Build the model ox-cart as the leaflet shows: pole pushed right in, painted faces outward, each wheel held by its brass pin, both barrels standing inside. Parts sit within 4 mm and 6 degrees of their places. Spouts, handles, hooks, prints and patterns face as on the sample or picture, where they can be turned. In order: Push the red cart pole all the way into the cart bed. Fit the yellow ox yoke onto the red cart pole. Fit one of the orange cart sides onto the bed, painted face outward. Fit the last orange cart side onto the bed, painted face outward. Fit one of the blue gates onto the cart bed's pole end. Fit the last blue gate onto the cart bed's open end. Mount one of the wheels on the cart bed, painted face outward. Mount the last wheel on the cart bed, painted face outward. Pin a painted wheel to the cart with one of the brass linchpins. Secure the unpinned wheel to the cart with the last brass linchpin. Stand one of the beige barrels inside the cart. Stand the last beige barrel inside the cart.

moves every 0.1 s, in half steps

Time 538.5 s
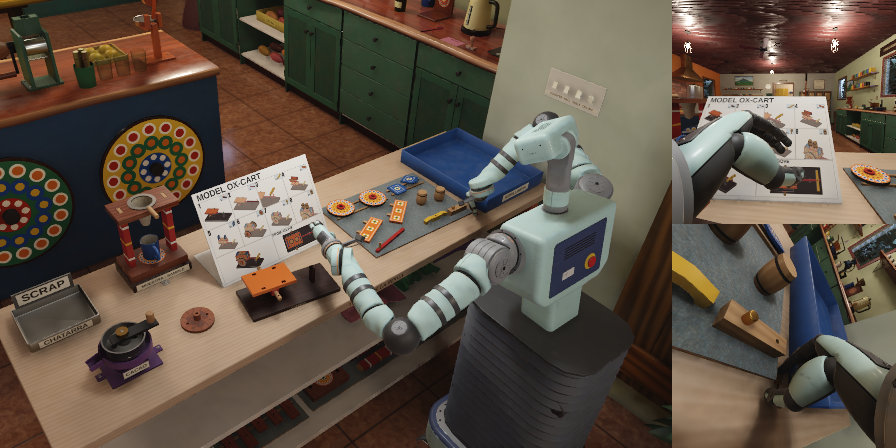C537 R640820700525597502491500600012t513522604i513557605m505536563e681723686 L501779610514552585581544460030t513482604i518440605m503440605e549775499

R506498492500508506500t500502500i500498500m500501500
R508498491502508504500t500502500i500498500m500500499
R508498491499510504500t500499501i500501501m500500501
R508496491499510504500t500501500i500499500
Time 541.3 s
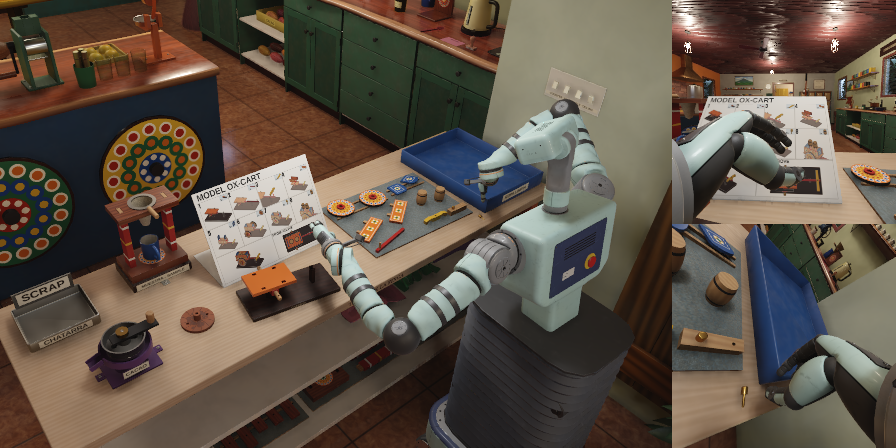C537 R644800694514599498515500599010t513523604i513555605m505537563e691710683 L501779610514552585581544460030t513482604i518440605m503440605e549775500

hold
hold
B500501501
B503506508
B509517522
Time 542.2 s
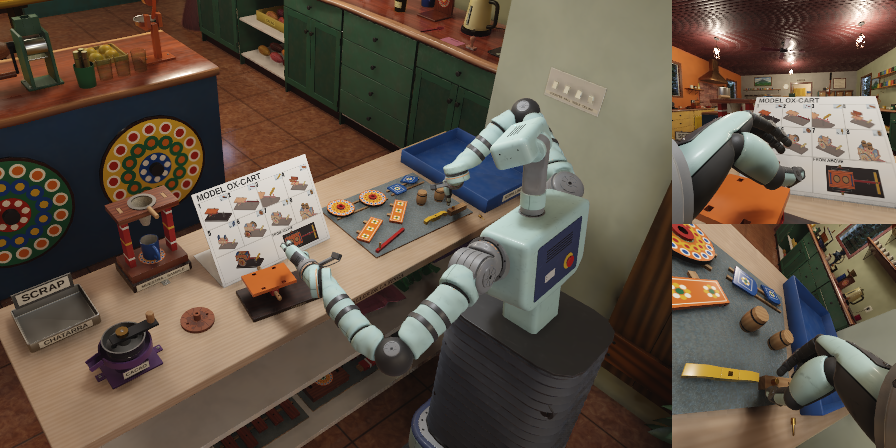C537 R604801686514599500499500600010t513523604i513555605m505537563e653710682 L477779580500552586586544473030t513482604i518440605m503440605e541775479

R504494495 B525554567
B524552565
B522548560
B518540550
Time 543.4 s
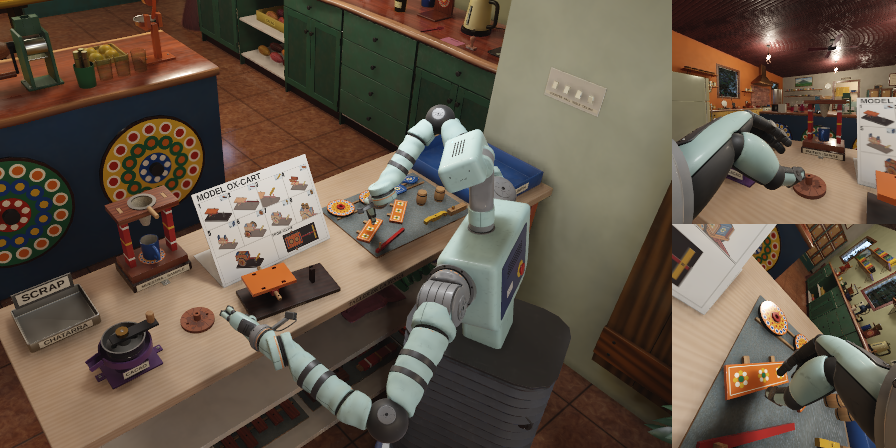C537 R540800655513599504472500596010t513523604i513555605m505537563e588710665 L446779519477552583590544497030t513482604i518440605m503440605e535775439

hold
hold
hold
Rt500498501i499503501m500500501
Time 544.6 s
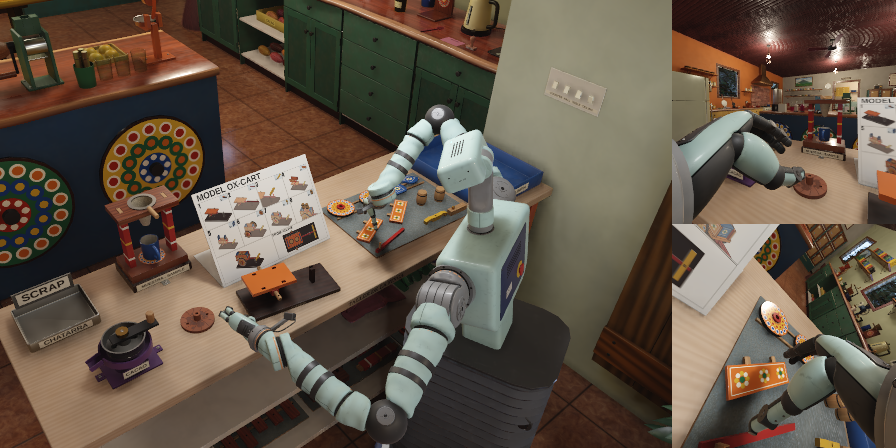C537 R540800655513599504472500596081t513491604i517587605m503587606e588710665 L446779519477552583590544497030t513482604i518440605m503440605e535775439

Rm500502500
Rt500504501i500499500m500499500
R503496500500504500500t500511501i500493501m500493500
R503492500502512501500t500516501i500488501m500488500
R503488500503520503500t500513500i500487500m500488500
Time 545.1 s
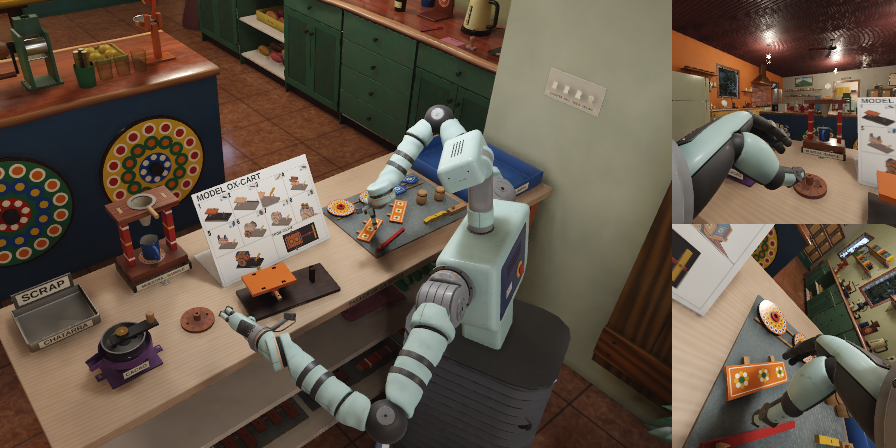C537 R540800655513599504476499597070t513499605i517582605m503583605e587710664 L446779519477552583590544497030t513482604i518440605m503440605e535775439

R504486501503528503500t500511500i500489500m500488500
R507486501503534503500t500512500i500489500m500488500
R512488502503536503500t500514500i500488500m500488500
R513492503503536503500t500512500i500488500m500488500
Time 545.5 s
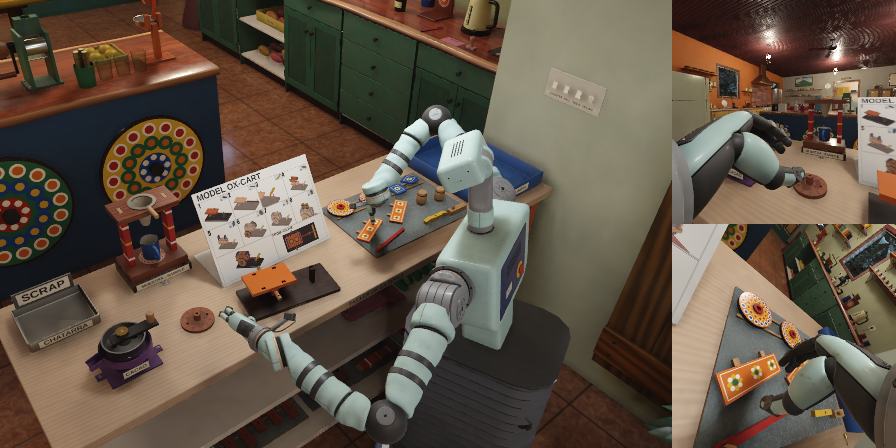C537 R541797655512599503501497600041t512514605i517567605m503568605e585709662 L446779519477552583590544497030t513482604i518440605m503440605e535775439

R516494503503536503500t500503500i500495500m500489500
R516496503503536503500t500503500i500495500m500495500
R516498503504536501500t500500499i500498500m500500499
R517500501504536501500t501505499i500495499m500500499
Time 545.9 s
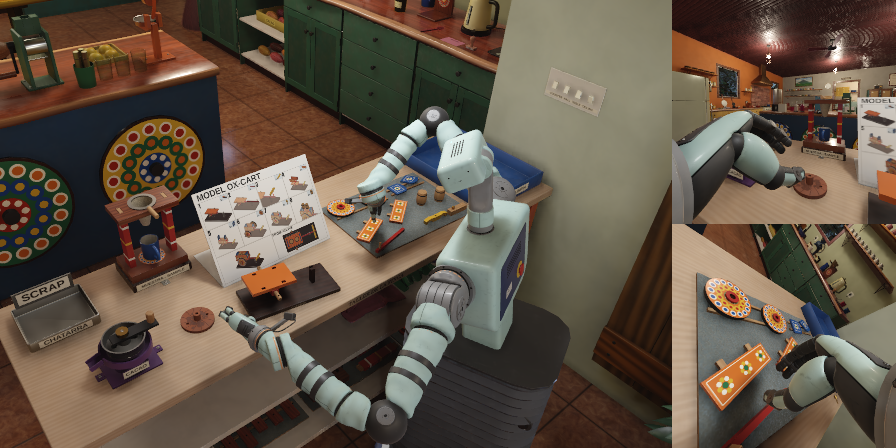C537 R543797655511599503525495597027t513519605i517560605m503559605e583710662 L446779519477552583590544497030t513482604i518440605m503440605e535775439

R517502501505536504500t500502500i500498500m500498500
R517502504505536504500t500502500i500498500m500499500
R517502504503536503500t500505499i500496499m500498500
R516502503503536503500t500499500i500501500m500499500
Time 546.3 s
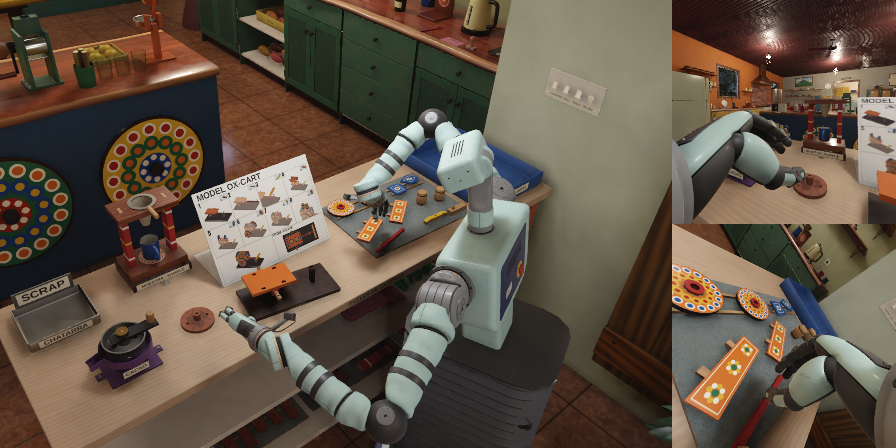C537 R547798656509600503554492584021t513523604i517556605m503558605e583713663 L446779519477552583590544497030t513482604i518440605m503440605e535775439

R517502501503536503500i500501500
R517504501503534503500t500497501
R517504504503534503500
R517504504503536503500
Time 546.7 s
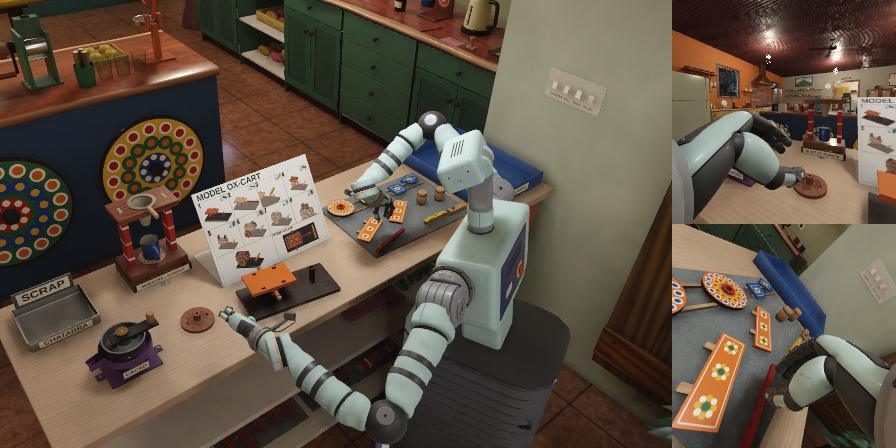C537 R550799656508600503575492566023t513521604i517557605m503557605e583716664 L446779519477552583590544497030t513482604i518440605m503440605e535775439

R519504503503536503500
R516504503503536503500
R516504503503536503500
R517506501503536503500
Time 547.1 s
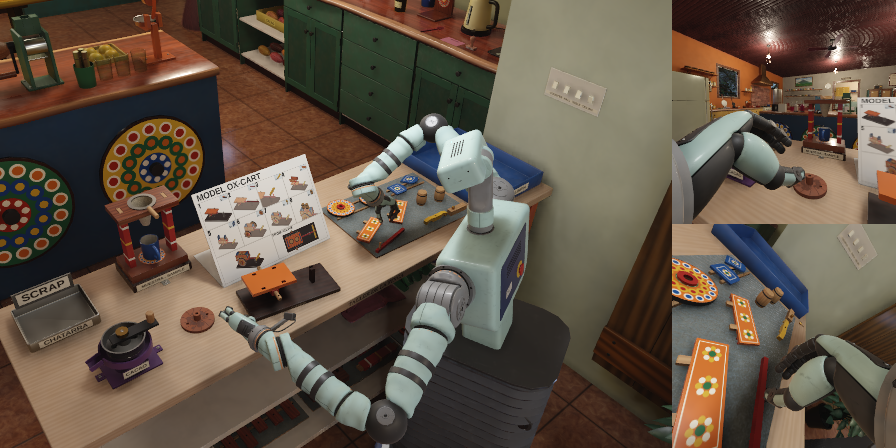C537 R553800657507600504591492542023t513521605i517557605m503557605e585719667 L446779519477552583590544497030t513482604i518440605m503440605e535775439

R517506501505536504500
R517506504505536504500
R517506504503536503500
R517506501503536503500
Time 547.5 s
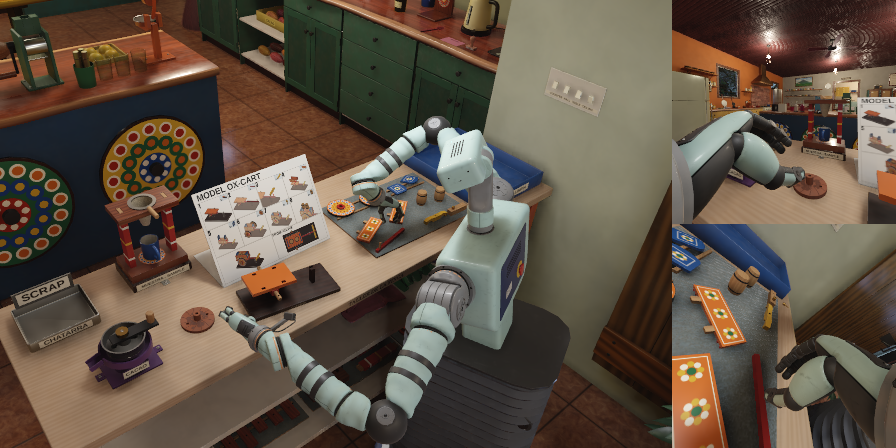C537 R557802657506600505599493514023t513521605i517557605m503557605e589723670 L446779519477552583590544497030t513482604i518440605m503440605e535775439

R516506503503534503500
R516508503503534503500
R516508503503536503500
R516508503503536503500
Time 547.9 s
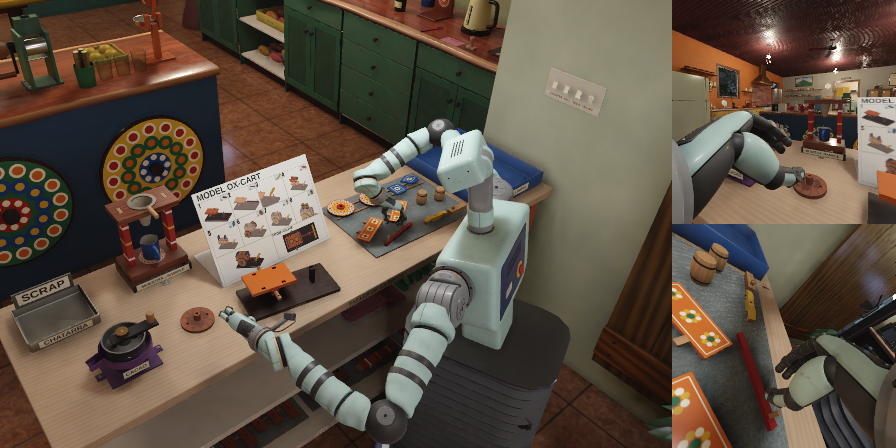C537 R559804658506600506599495487023t513521605i517557605m503557605e593726674 L446779519477552583590544497030t513482604i518440605m503440605e535775439

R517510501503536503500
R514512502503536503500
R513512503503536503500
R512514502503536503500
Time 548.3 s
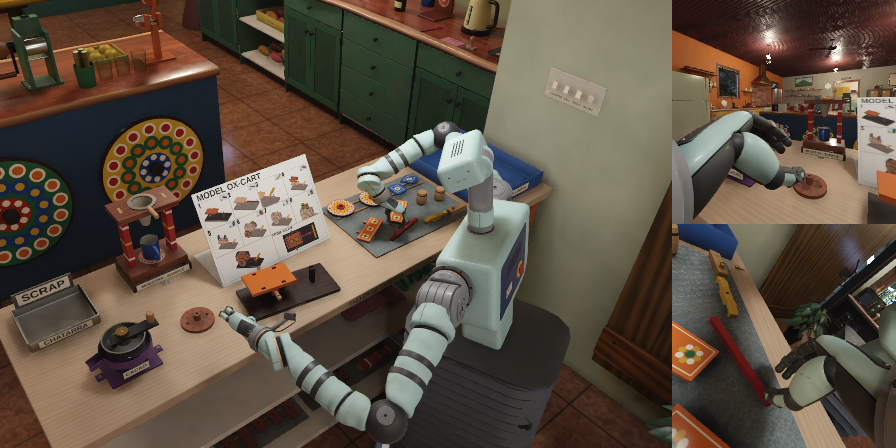C537 R562807658506600507592498460023t513521605i517557605m503557605e599730677 L446779519477552583590544497030t513482604i518440605m503440605e535775439

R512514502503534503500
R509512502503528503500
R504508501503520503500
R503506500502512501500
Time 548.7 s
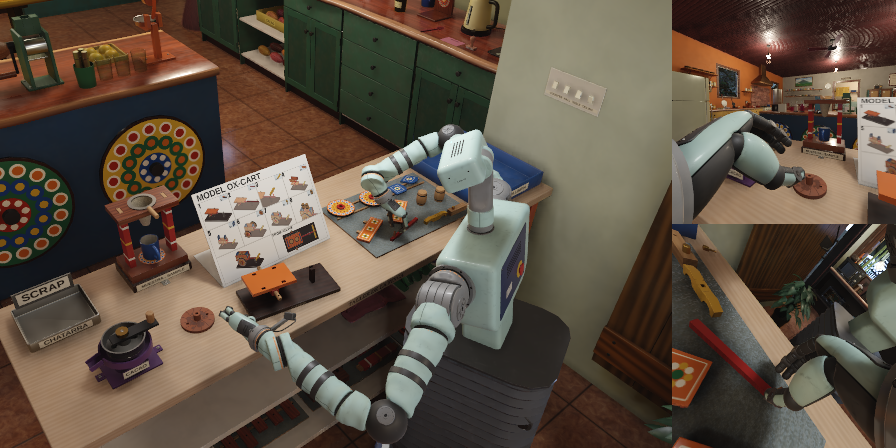C537 R564810659506599509581500441023t513521605i517557605m503557605e603734679 L446779519477552583590544497030t513482604i518440605m503440605e535775439

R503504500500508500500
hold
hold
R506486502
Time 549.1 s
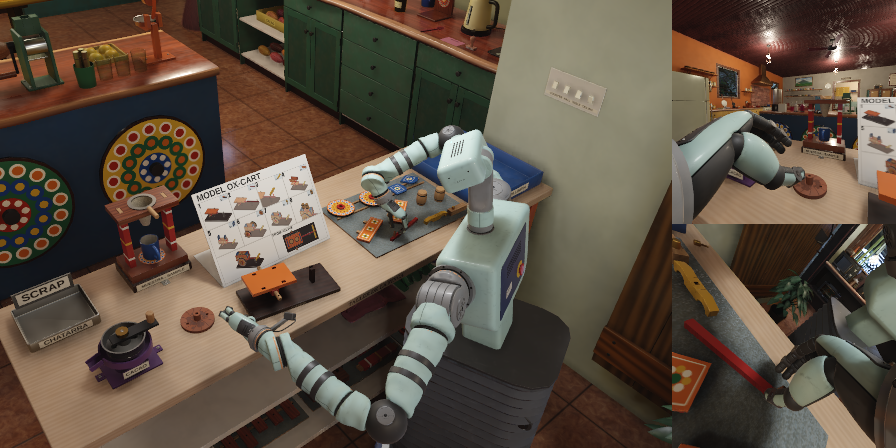C537 R564811659506599508578500438023t513521605i517557605m503557605e603734679 L446779519477552583590544497030t513482604i518440605m503440605e535775439

R511474509
R527474531
R542480549
R550492558
